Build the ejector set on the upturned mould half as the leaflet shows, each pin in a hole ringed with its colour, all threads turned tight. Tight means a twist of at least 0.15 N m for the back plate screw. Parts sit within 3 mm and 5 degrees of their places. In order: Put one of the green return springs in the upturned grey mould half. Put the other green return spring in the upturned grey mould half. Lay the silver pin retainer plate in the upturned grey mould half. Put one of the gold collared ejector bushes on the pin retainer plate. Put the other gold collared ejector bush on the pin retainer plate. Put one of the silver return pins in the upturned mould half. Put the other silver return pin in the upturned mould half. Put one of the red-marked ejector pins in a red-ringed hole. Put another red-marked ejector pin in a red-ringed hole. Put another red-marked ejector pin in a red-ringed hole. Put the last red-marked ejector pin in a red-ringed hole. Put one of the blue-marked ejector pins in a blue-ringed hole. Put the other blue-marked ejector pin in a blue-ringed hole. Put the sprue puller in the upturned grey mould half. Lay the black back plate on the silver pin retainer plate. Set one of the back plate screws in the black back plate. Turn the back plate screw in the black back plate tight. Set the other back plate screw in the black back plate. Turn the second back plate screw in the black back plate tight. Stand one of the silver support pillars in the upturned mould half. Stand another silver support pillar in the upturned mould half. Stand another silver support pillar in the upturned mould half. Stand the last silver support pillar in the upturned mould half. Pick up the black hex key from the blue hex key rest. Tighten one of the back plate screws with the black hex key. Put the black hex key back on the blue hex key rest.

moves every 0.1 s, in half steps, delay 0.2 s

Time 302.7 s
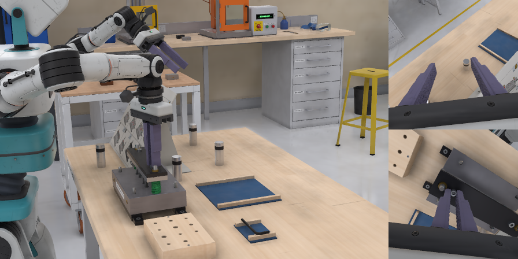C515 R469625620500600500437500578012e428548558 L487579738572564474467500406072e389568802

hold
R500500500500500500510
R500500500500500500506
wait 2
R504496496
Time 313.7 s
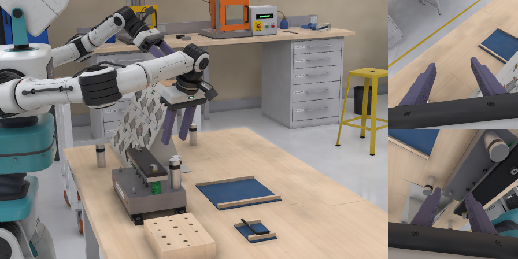C515 R482617650475592529425500434051e445562575 L487579738572564475467500406072e389568802

R499518580494470490500
R499520580494470490500
R501532572494472492500
R501542558496478494500
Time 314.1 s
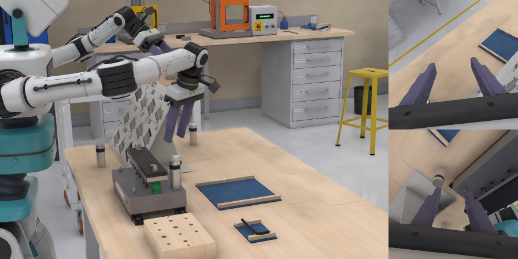C515 R481621671475596516446500416051e453561600 L487579738572564475467500406072e389569802

R501544534498486496500
R502538512
R500522502
hold
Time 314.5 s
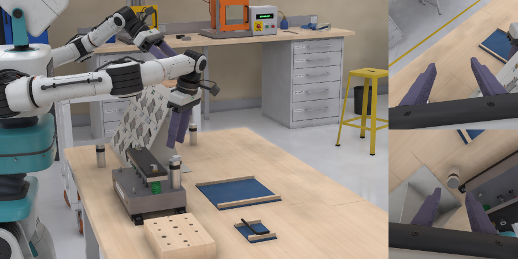C515 R481629679476597510456499410051e454564610 L487579739572564474467500406072e389569802

hold
R502518500502500498500
R502540500
R500546500
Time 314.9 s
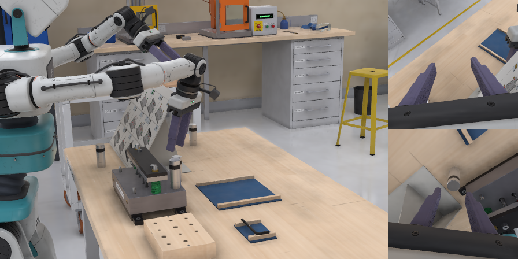C515 R481632679477597511456500410051e455565610 L487579739572564474467500406072e389569802

R502538500
R502522500
hold
hold
